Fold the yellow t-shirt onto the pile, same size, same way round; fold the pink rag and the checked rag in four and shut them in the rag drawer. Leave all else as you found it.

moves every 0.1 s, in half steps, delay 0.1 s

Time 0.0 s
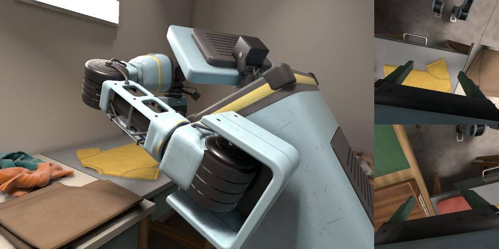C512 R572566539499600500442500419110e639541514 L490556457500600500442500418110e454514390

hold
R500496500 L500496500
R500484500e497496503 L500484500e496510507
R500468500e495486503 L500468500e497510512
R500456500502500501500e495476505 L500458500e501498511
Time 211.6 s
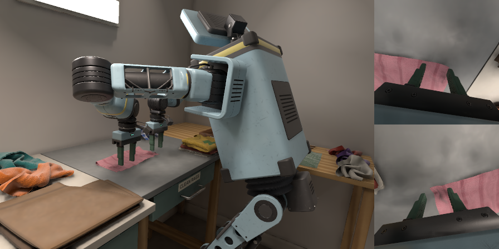C512 R469590523500600500451501413047e515511579 L447592475500600500452500412052e442512402

R497474505502518501494 L500474500501508502500
R495474511500522500500 L499472502505512505494
R493474519500526500494e506480510 L500472506509516506500
R491474525500526500500e509478513 L501472511511518507495
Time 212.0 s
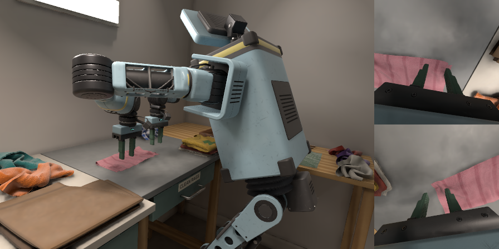C512 R468584524500600501438501421035e516508580 L447586475497600502445501416040e443510400

R488472530501528498500e509482513 L500472515510518509500
R484472537500528500500e510484515 L502472517510518509500
R484476543500530500500 L501474521510520509500
R481474547500530500500 L502470525512520509500
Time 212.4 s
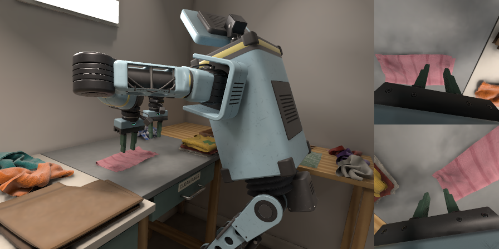C512 R465578531500600501423501436034e518504583 L447580478492599511434503425035e444509397

R480478551500530500497 L503470528512520509500
R480482553500530500500 L502472530512520509500
R479484554500532500500 L504472532511520511500
R482486553502532501500 L503472534511520511500e496488507
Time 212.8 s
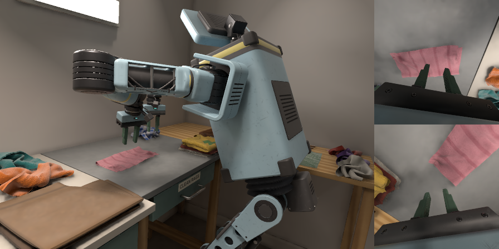C512 R461574542501600500410501456031e521502587 L447573484487597521423504436035e445508397

R483492549502532501500 L505472535512520509500e496486507
R483496547500532500500e506496508 L505474535510522509500
R483500549500534500500e503496505 L505476535512522509500
R482498551502536501500 L503474534514522510500
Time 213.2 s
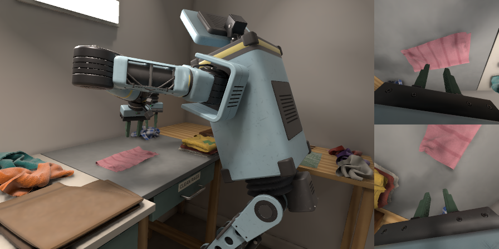C512 R457572553501600501402501478031e523502590 L448567492484594531414502449035e444505399

R485506550501538498500 L507480529512522507500
R483500549500536500500 L507478529515520506500
R484502552502536501500 L507478529517522505500
R484504552502536501500 L507480529518522503500
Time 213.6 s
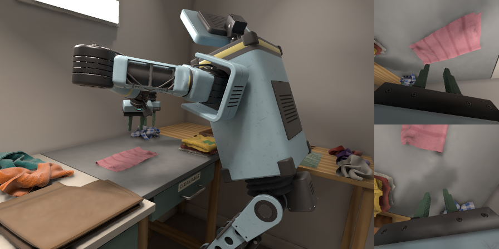C512 R453572564501600501400501506031e523502591 L450563498484589544407501464035e444504399

R485504548500534500500 L507482529518520503500
R486504544500532500500 L507482529518520503500
R487506542502532501500 L509482529516520502500
R486506538502532501500 L509484527516520502500
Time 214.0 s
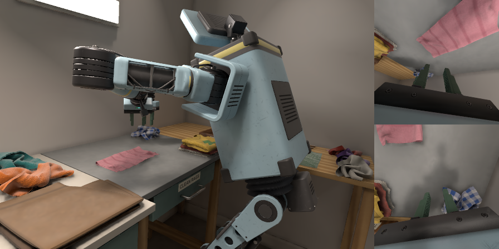C512 R450573574501600501405501531031e524504592 L451558505490582557402503479035e444505398

R487506534500530500500 L509486527516520502500
R488506530500528500500e496502493 L507488527514518502500
R491508525502524501500 L508488525514516502500
R492510523502520501500 L508488525514516502500
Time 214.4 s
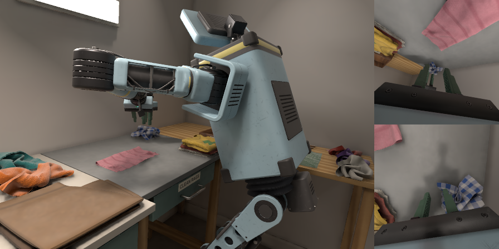C512 R447574581501600501414501552031e523506591 L453556510498575566400503494035e444506398

R493516517500514500500 L508488523512516501500
R494524515500510500500 L506490522510514501500
R493526512500510500500 L507492520510512501500
R495526511500510500500 L507494519510512501500
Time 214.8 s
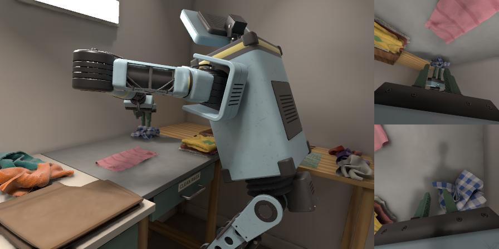C512 R446578585501600501420500560031e521509589 L455553515505569572400502505035e443507399

R495524509502508501500 L507494514510510501500e498496506
R496520507502506501500 L505496512508508502500
R499512504 L502498507
L501500502500502500500
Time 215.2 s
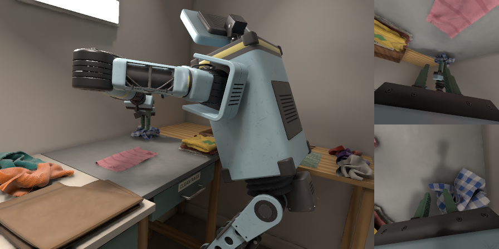C512 R445583587501600501424500565031e520512587 L456552518509564576401500512035e443507401

hold
hold
R498510499
R498520501499500502500
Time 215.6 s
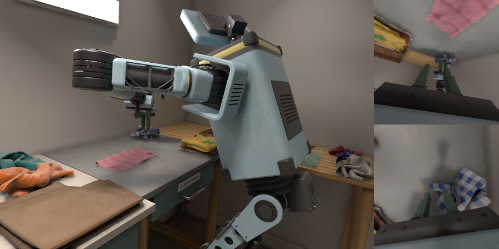C512 R445583587501600501424500565031e520513588 L456552519510565576401500512035e443507401

R498530499
R498534501498502501500
R498538499
R498536501
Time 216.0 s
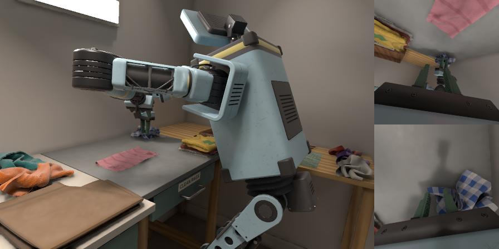C512 R444590587500600500424500565031e520516587 L456552519510565576401500512035e443507401

R498532499
R498524499
R500514500
hold
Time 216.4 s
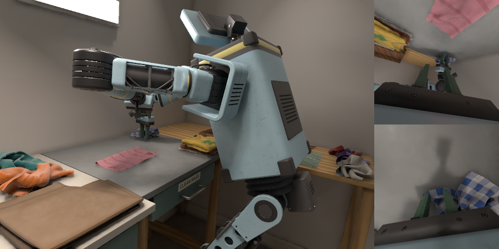C512 R444596587500600500424500565031e519521584 L456552519510565576401500512035e443507401

hold
hold
R500502500
R500504500
R500506500
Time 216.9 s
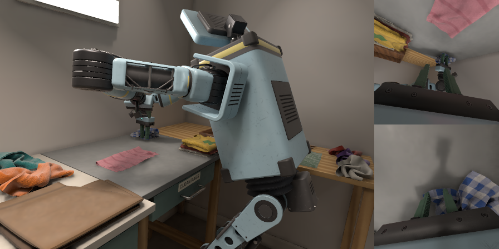C512 R444596587500600500424500565031e519522584 L456552519510565576401500512035e443507401

R500506500
R500508500
R500508500
hold
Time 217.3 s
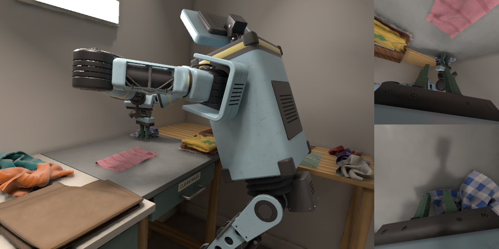C512 R444597587500600500424500565031e519522584 L456552518509565576401500512035e443507401

hold
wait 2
R500506500498500499494
hold
R501508498498500499494
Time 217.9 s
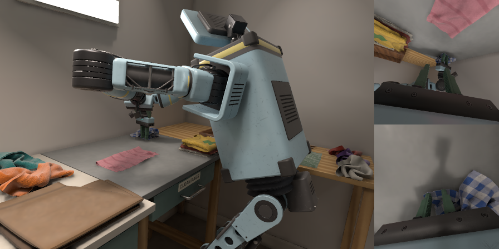C512 R444597587499600500424499565025e519522584 L456552518510565576401500512035e443507401

hold
R502508499498500499494
hold
R502508499499500498496
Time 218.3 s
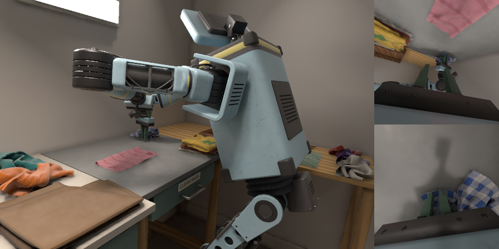C512 R444597587499600500424499565014e519522584 L456552518510565576401500512035e443507401

hold
R502508499500500500497
hold
R502506499498500499497
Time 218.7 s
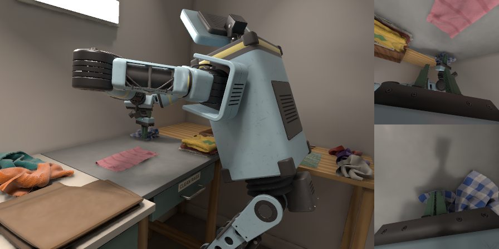C512 R444597587499600501424499565003e519522584 L456552518510565576401500512035e443507401

R502508499
R502508499
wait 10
R502510499
hold
R502508499
hold
hold
R502498499499500498532
R502488499
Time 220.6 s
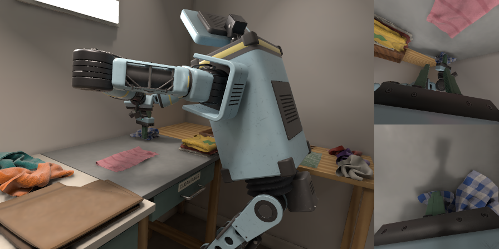C512 R444597587499600500424499565000e519522584 L456552518510565576401500512035e443507401

R501478498
R501470498501502498500
R507470496 L500500500
R513470489
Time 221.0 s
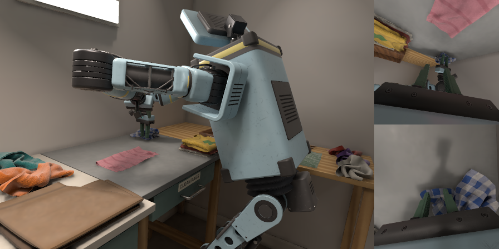C512 R444593587500600500425500566032e519520585 L456552519510565576401500512035e443507401

R515478490
R515484490
R510492492
hold
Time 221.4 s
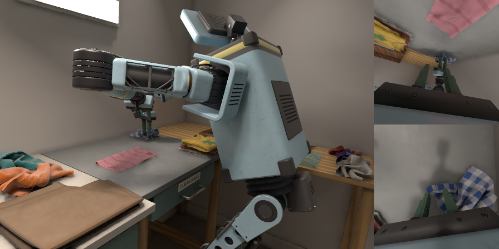C512 R447588585501600500425500566032e522516590 L456552519510565576401500512035e443507401

hold
hold
R500502500500492500504
R500500500500486500500
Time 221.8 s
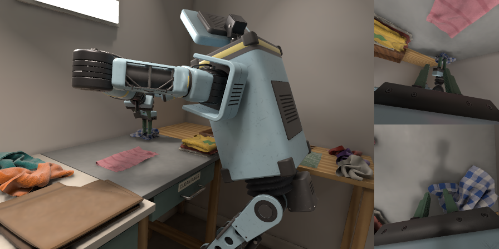C512 R448587584501600500425501566034e522515590 L456552519510565576401500512035e443507401

R502500501498480499500
R502500501498478499500
R502502501500474500500
R501502498499472502500e501496502
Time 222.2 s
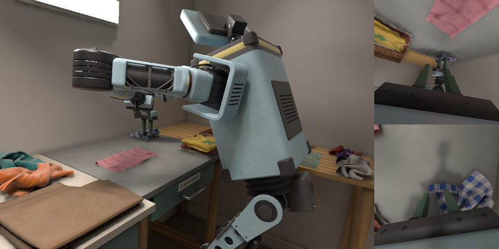C512 R448587584501600500415501553036e523516591 L456552519510565576401500512035e443507401

R502502499499470502500
R502500499500468500500
R502502501500464500500
R502502499500464500500
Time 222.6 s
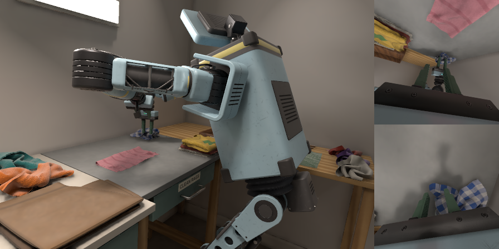C512 R448588584501600500405501532036e523515591 L456552519510565576401500512035e443507401

R502502499500464500500
R502502499500462500500
R502504499499462502500
R502504499498462501500e501498502
